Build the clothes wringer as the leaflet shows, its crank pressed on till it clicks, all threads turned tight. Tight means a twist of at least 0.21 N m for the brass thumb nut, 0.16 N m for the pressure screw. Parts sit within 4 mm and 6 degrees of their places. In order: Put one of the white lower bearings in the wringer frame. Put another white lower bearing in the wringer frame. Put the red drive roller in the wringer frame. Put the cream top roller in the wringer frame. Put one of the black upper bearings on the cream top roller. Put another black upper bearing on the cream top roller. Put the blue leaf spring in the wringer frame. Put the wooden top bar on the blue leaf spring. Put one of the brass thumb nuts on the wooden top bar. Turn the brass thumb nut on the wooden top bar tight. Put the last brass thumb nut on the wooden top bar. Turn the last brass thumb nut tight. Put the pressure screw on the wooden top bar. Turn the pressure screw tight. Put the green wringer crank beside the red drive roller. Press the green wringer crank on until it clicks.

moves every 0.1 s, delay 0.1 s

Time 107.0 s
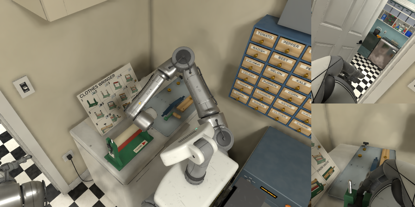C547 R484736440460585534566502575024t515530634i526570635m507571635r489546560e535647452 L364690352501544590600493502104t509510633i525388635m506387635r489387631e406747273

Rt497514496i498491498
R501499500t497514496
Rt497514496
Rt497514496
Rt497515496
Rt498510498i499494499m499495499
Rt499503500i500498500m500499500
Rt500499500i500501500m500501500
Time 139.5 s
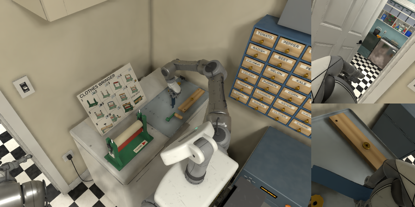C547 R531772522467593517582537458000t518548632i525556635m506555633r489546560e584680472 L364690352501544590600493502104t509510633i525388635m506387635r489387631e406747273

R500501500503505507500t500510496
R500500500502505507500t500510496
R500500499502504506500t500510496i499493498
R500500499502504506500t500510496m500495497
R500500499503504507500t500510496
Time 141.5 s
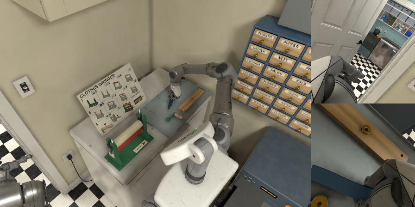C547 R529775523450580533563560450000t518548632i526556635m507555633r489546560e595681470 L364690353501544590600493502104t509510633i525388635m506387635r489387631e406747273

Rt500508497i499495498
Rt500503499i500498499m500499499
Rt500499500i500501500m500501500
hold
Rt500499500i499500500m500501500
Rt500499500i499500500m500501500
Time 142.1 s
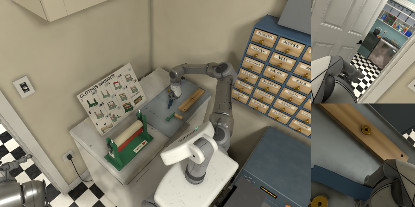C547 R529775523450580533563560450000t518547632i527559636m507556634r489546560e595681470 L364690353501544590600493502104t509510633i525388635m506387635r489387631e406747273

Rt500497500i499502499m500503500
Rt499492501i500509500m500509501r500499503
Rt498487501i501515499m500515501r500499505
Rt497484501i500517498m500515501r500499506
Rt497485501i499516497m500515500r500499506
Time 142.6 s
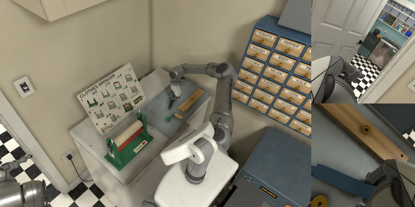C547 R529775523450580533563560450021t516535633i527573635m507571635r489545564e595681470 L364690353501544590600493502104t509510633i525388635m506387635r489387631e406747273

Ri498512498m500511500r500499506
Ri498505500m500508500r500499505
Ri500496502m500503500r500499503
Ri501493502
Ri501493502m500499500
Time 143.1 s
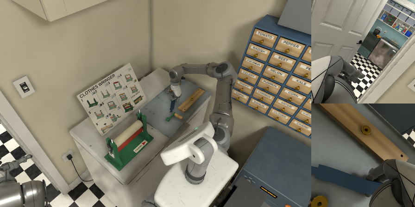C547 R529774523450580533563560450040t514525634i525580635m507582635r489544571e595681470 L364689352501544590600493502104t509510633i525388635m506387635r489387631e406747273

Ri500495501m500497500
Ri500496501m500496500
Rm500496500
R500499499m500497500
Ri500499499
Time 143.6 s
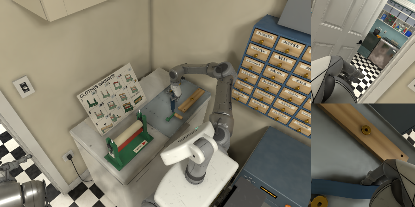C547 R529775523450580533563559450036t514525634i526575636m507578635r489543571e595681470 L364690353501544590600493502104t509510633i525388635m506387635r489387631e406747273

Ri500500499
Ri500501499m500499500
hold
Ri500501500
hold
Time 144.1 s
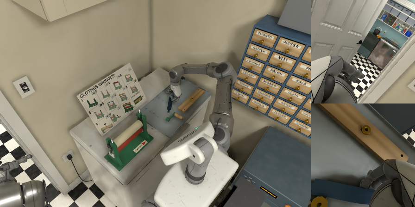C547 R529775523450580533563560450036t514525634i526576635m507577635r489543571e595681470 L364690353501544590600493502104t509510633i525388635m506387635r489387631e406747273

hold
Ri499500500
hold
R502499499t500498500i499502500m500502500
R507499498i500503500
R511499496e504496498
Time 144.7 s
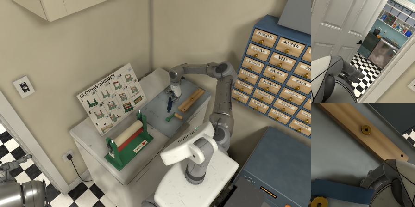C547 R530775523450580533563559450038t514524634i525578635m507578635r489543571e596681470 L364690353501544590600493502104t509510633i525388635m506387635r489387631e406747273

R513498496
R513498496
R513498497
R511494497i500499500
R508486497
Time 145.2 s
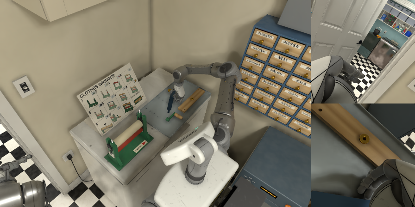C547 R536774522450580533563560450040t514523634i525579635m507579635r489543571e601679467 L364690352501544590600493502104t509510633i525388635m506387635r489387631e406747273

R505479498499499499500
R502477499498496495500
R497479500496492490500
R493483500494488484500
R491486500493486480500
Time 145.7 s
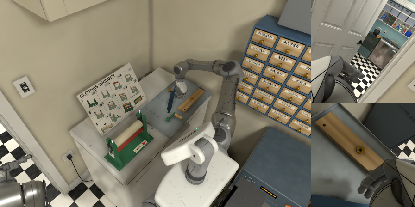C547 R538764521456586525573550453040t514523634i525578635m507579635r489543571e596676468 L364689352501544590600493503104t509510633i525388635m506387635r489387631e406747273

R490486500492485478500
R490486499492485478500
R491487499493486479500
R492490499494487482500
R494493499496490486500
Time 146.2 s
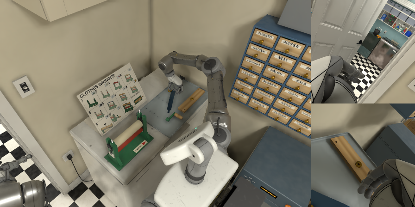C547 R534758521489599504595512473040t514523634i525578635m507579635r489543571e572675472 L364690353501544590600493503104t509510633i525388635m506387635r489387631e406747273

R497495499498494491500
R499497499499498496500
hold
hold
hold
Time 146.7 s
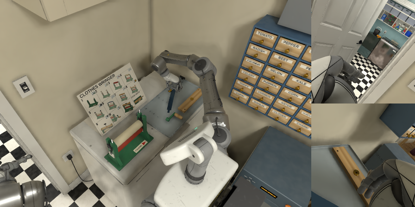C547 R533756521499600500598501479040t514523634i525578635m507579635r489543571e567675472 L364689352501544590600493502104t509510633i525388635m506387635r489387631e406747273

R500509499
R500519499e491510502
R500524499
R500525499501501499500
R500523498
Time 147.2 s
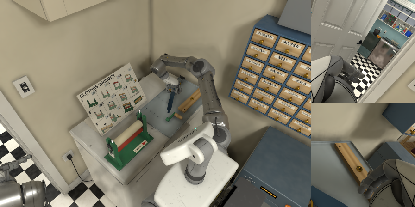C547 R533765520500600500598500479040t514523634i525578635m507579635r489543571e564680473 L364690352501544590600493502104t509510633i525388635m506387635r489387631e406747273

R499519499
R500515499
R501512499
R501510499
R501508499
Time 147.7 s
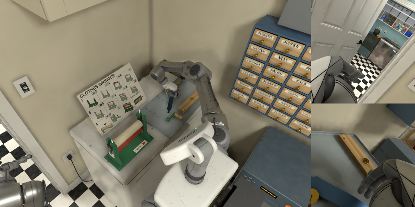C547 R533774520501600500598499479040t514523634i525578635m507579635r489543571e562686474 L364690352501544590600493502104t509510633i525388635m506387635r489387631e406747273

R501504499
hold
hold
Rt500502500i500499500m500498500
Rt501505500i500495500m500495500
hold
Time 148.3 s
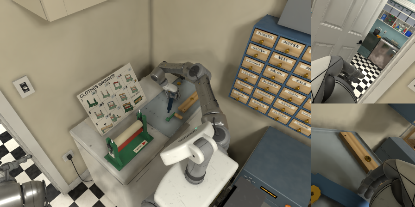C547 R532776520500600500598500479036t514525634i525577635m507577635r489543571e562686474 L364690352501544590600493502104t509510633i525388635m506387635r489387631e406747273

Rt501504500i500495500m500495500
Rt500499500i500495500m500495500
Ri500495500m500495500
Ri500495500m500495500
Ri500501500m500495500
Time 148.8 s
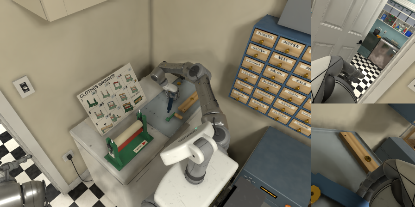C547 R533776520500600500598500479029t514525634i525570636m507570635r489543571e562686474 L364690352501544590600493502104t509510633i525388635m506387635r489387631e406747273

Rt500502500i500499500m500499500
Rt501507499i500498499m500499499r500500499
Rt501512498i500494499m500497498r500500497
Rt501512498m500495498
Rt501512498i499494499m500494498r500500497
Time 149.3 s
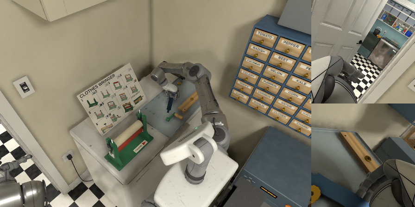C547 R532776520500600500598500479026t515527634i526569636m507569635r489544569e562686474 L364690352501544590600493502104t509510633i525388635m506387635r489387631e406747273

Rt501511497i499493498r500500497
Rt501511497r500500497
Rt501512497r500500497
Rt501512497i499494498r500501497
R501498499t501512497r500501497
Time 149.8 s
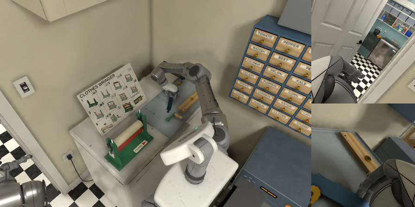C547 R532776520500600500598500479026t515527634i526568635m507568635r489544564e562686474 L364690352501544590600493502104t509510633i525388635m506387635r489387631e406747273

R503495499t501513497r500501497
R505489498t501512498r500501498
R503477496500498500500t501512498r500501498
R498465493500495500500t501512498r500501499
R491458485500488500500t501513497r500501499
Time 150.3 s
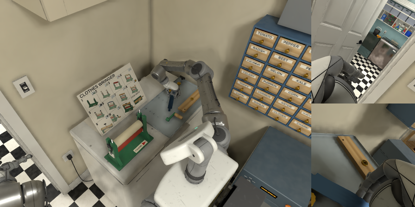C547 R533767519500600501598500482026t515527634i526568635m507568635r489546561e566680473 L364689353501544590600493502104t509510633i525388635m506387635r489387631e406747273

R484457476500480500500t501513497e506465491
R481455471500475500500t501513497e505462489
R480455471499474500500t501512497
R481456471499474500500t501512498
R481457471500475499500t501512498
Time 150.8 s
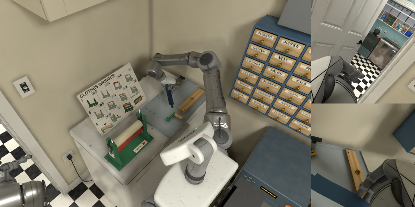C547 R523744505499600501596500527026t515527634i526568635m507568635r489546560e572661467 L364690352501544590600493502104t509510633i525388635m506387635r489387631e406747273

R480456471500475499500t501512498
R481456471499475500500t501513497
R481456471499474500500
R481457471500474500500
R480459469500474500500e503479487
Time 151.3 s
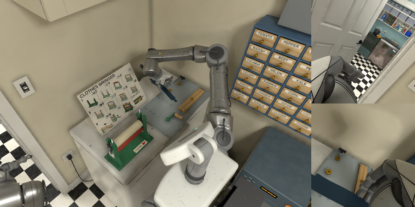C547 R512720489499600501572500569025t515527634i526568635m507569635r489546560e577648460 L364690352501544590600493502104t509510633i525388635m506387635r489387631e406747273

R478463467499474500500e500480488
R474474462499474500500e495485491
R471486458500473500500e489489493
R470494456500474500500e485491494
R470498456499474501500e482492494
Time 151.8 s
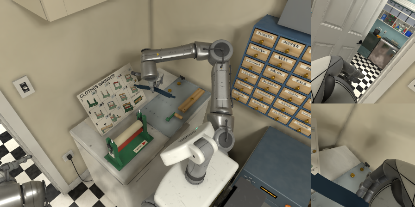C547 R497708468500600501529499596025t515527634i526568635m507569635r489546560e574639455 L364690352501544590600493502104t509510633i525388635m506387635r489387631e406747273

R470499455499474501500
R470499455499475501500
R469499455499475501500
R469500455499474501500e476494494
R469500455499474501500e475494492
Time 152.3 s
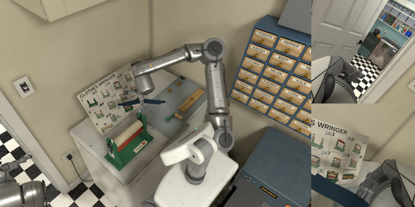C547 R480708443500600501480499598026t515527634i526568635m507569635r489546560e562635451 L364690352501544590600493503104t509510633i525388635m506387635r489387631e406747273

R470500455499474501500
R471502457499474501500
R474507462499474501500
R482516473499477501500
R490522484499481501500
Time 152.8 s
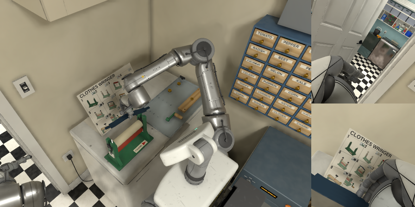C547 R465712422500600501437499578025t515527634i526568635m507569635r489546560e550636449 L364690352501544590600493503104t509510633i525388635m506387635r489387631e406747273

R496523493498485501500
R500519498498489501500e500512509
R502511500499494501500
hold
hold
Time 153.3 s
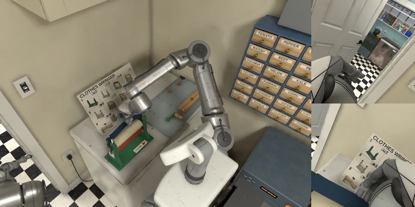C547 R464720420499600500424499565025t515527634i526568635m507569635r489546560e549640452 L364690352501544590600493502104t509510633i525388635m506387635r489387631e406747273

hold
hold
hold
R502500501
R502500502
R502499501
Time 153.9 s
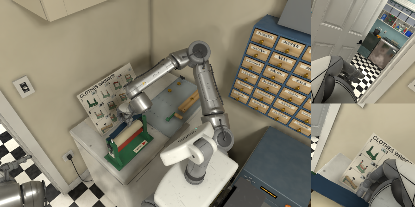C547 R464721420499600500425499566025t515527634i526568635m507569635r489546560e550640453 L364690352501544590600493502104t509510633i525388635m506387635r489387631e406747273

hold
hold
R502503500499499499500
R503507500498499498500
R502509501
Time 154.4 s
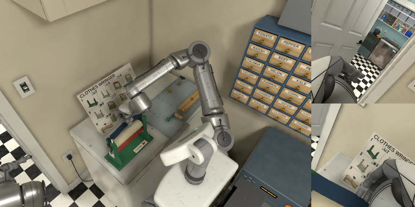C547 R464722420501600498424502565025t515527634i526568635m507569635r489546560e549641454 L364690352501544590600493502104t509510633i525388635m506387635r489387631e406747273

R502508501
R502508500
R502509499
R502510499
R502510500
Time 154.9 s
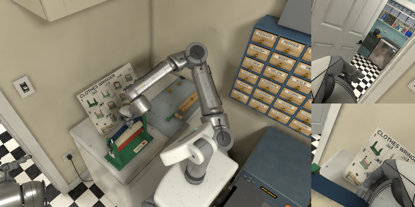C547 R464728420501600498424502565025t515527634i526569635m507569635r489546560e547644455 L364690352501544590600493502104t509510633i525388635m506387635r489387631e406747273

R502509501
R502507500
R502504500
hold
hold
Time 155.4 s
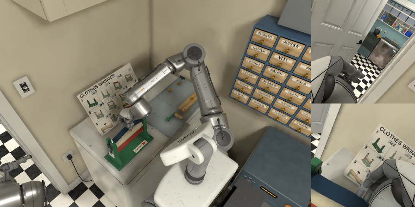C547 R464732420501600498424502565025t515527634i526569635m507569635r489546560e546645455 L364690352501544590600493502104t509510633i525388635m506387635r489387631e406747273

hold
hold
R501498499
hold
hold
hold
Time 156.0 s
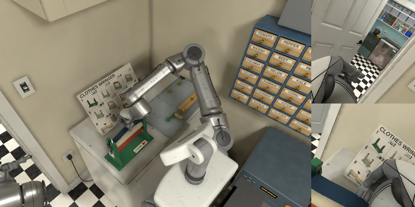C547 R464731420501600498424502565026t515527634i526569635m507569635r489546560e545645455 L364690352501544590600493502104t509510633i525388635m506387635r489387631e406747273

Rt501509498i499496499m499495498
Rt500503500i500499500m500498500
Rt500499500i500501500m500501500
hold
Ri500501500m500501500
Rt500499500i500501500m500501500
Rt500497500i500503500m500503500
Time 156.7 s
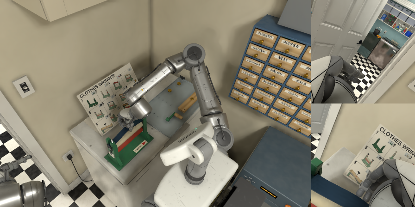C547 R464731420501600498424502565029t514525634i526570636m507570636r489546560e545645455 L364690352501544590600493502104t509510633i525388635m506387635r489387631e406747273

Rt499494500i500507500m500508500r500499503
Rt500497500i500507500r500498506
Rt500500499r500498508
Rt500502500r500498507
Rr500499505
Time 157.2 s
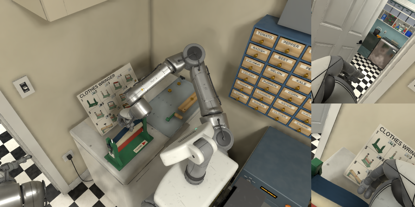C547 R464731420501600498424502565040t514522634i526578636m507578636r489544568e545645455 L364690352501544590600493502104t509510633i525388635m506387635r489387631e406747273

Rt500501500
hold
Rr500500501
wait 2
R501488500t499497500i500503500m500503500
R501476500t499493500i500507500m500507500
R502466500500505500500t498490500i500510500m500510500e509485492
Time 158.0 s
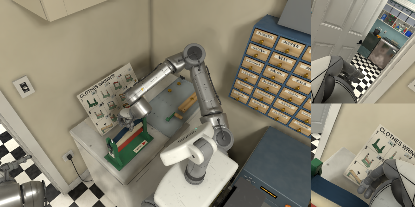C547 R464728420501600498424502565042t514522634i526580636m507580636r489543571e547643455 L364690352501544590600493502104t509510633i525388635m506387635r489387631e406747273

R504463501500511500500t498490500i500510500m500509500e507481488
R513470510500520500500t499494500e509483490
R524480521500526500500e514488494
R534490531500529500500e519494499
R540497536500530499500e522498503
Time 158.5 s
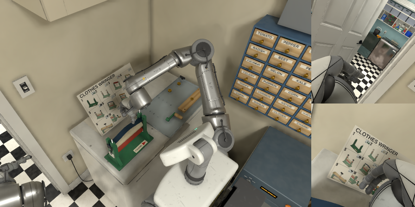C547 R471713426499600498449502586063t512512634i526591636m507590636r489543571e556635451 L364690352501544590600493502104t509510633i525388635m506387635r489387631e406747273

R542499538501531499500e522501504
R542500537501531499500e522503504
R541501536501530499500e522505505
R541502537501530499500e521506506
R540506537501531499500e519508506
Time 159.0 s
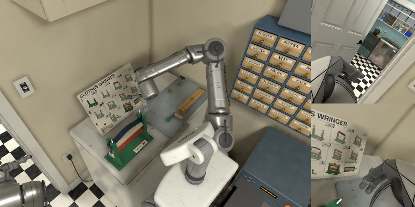C547 R492713446498600498504502600063t512511634i526591636m507590636r489543571e571637453 L364690352501544590600493502104t509510633i525388635m506387635r489387631e406747273

R540510536500531498500e516511507
R539514535500530498500e515513508
R538518535501530499500e513514509
R538522534501530499500e512516510
R538523533501530499500e511517510
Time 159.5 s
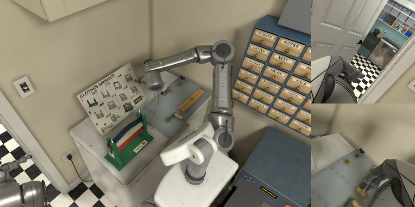C547 R512720466498600499558502582063t512511634i526591636m507590636r489543571e581644458 L364690352501544590600493502104t509510633i525388635m506387635r489387631e406747273

R538524533501531498500e510517509
R537525533500530499500e510518509
R536524533500530499500e510518508
R537524533501530499500e509518508
R537524533501530499500e508517507
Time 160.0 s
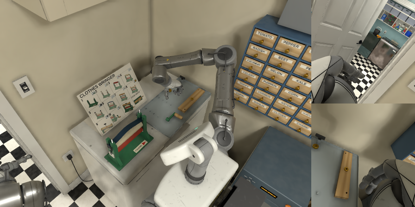C547 R532733485499600499593501536063t512511634i526591636m507590636r489543571e588654462 L364690352501544590600493502104t509510633i525388635m506387635r489387631e406747273

R536523532501529499500
R536523532501529500500
R536523532501529500500
R536523532501530500500
R536523532500529500500
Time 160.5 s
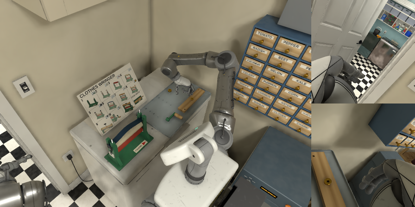C547 R552747503500600500598500480063t512511634i526591636m507590636r489543571e592664466 L364690352501544590600493502104t509510633i525388635m506387635r489387631e406747273

R534522530500528500500
R531520527501526500500
R524515521501519500500
R516509513501512500500
R507504505501506500500
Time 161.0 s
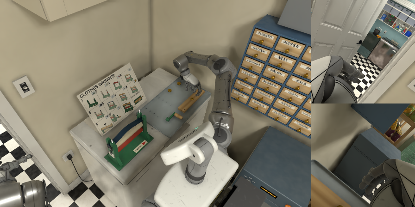C547 R568758518500600499579499438063t512511634i526591636m507590636r489543571e591675470 L364689353501544590600493502104t509510633i525388635m506387635r489387631e406747273

hold
R500498499
hold
R501501499
R501511499e493503502
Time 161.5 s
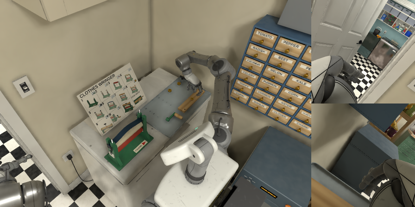C547 R569758519500600500577500436063t512511634i526591636m507590636r489543571e591676470 L364690352501544590600493502104t509510633i525388635m506387635r489387631e406747273

R500521498501500500500e492508504
R499526498e495517505
R499528498e495521506
R501525499
R501519499
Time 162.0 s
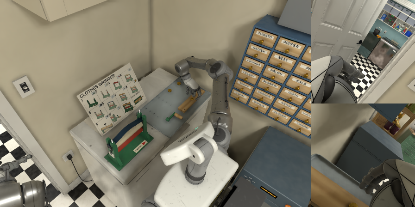C547 R568771519500600500577500436063t512511634i526591636m507590636r489543571e588683472 L364689353501544590600493502104t509510633i525388635m506387635r489387631e406747273

R500515498
R500511498
R501506498
hold
hold
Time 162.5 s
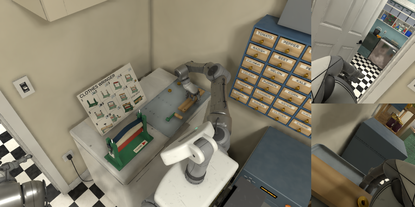C547 R569778519500600500577500436063t512511634i526591636m507590636r489543571e587686472 L364690353501544590600493502104t509510633i525388635m506387635r489387631e406747273

hold
hold
R499499499
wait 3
Rt501505500i500497500m500496500
Rt501506500i500495500m500494500
